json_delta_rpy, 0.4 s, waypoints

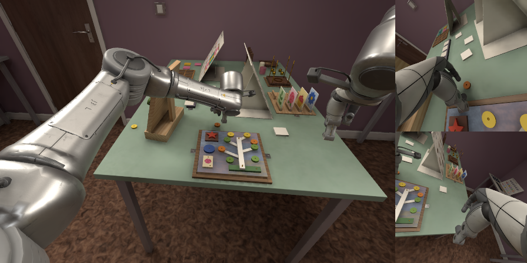R 604 -117 242, 0 0 -100, 98 -18 0, 24, tips 15 23 122, 17 79 124, 6 47 80, -11 43 71. L 824 209 63, 0 0 -100, -81 -59 1, 22, tips 15 -24 122, 17 -78 124, 7 -47 80, -11 -43 71. Base. Head 23 37. Camera 136 34 526, 73 31 -61, 39 -92 0

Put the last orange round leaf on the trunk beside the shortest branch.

{"right": {"position": {"x": 0.1, "y": -0.1, "z": -0.1}, "thumb": {"thumb_x": 0.4, "thumb_y": 0.6, "thumb_z": 0.0}, "index": {"index_x": 0.1, "index_y": -0.6, "index_z": 0.0}, "middle": {"middle_x": 0.0, "middle_y": -0.4, "middle_z": -0.8}, "ring": {"ring_x": -0.5, "ring_y": -0.3, "ring_z": -0.8}}, "left": {"position": {"x": 22.4, "y": 17.6, "z": -17.4}, "rotation": {"roll": 0.3, "pitch": -0.3, "yaw": 16.8}, "thumb": {"thumb_x": 0.3, "thumb_y": 0.1, "thumb_z": 0.0}, "index": {"index_x": -0.1, "index_y": -0.1, "index_z": -0.1}, "middle": {"middle_x": -0.4, "middle_y": 0.0, "middle_z": -0.5}, "ring": {"ring_x": 0.0, "ring_y": 0.0, "ring_z": 0.1}}, "base": {"forward": 0.0, "left": -0.1, "turn_left": 0.0}, "head": {"pan": -0.1, "tilt": 0.0}}
